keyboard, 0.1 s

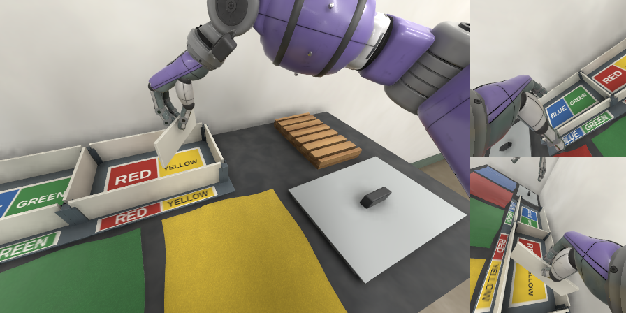R -119 194 326, -8 100 1, -99 -8 11, 0, tips 16 39 124, 22 55 125, 4 54 125, -13 53 121. L -454 109 110, 0 100 0, 34 0 -94, 96, tips 15 12 123, 21 -106 124, 4 -106 125, -12 -107 122. Base. Head -20 41. Camera 337, 0 66 75, 100 0 0

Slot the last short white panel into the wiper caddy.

R> a18 f1 s5 q3 x1
